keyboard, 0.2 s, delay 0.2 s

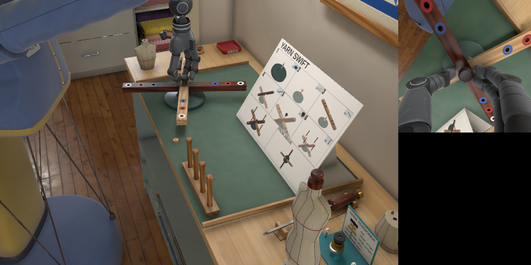R -69 752 1342, -1 100 0, 54 0 84, 37, tips 0 -30 177, 15 29 178, -15 29 178. Camera 862, -1 60 80, 100 2 0

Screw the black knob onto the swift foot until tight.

> d1 w1 q20
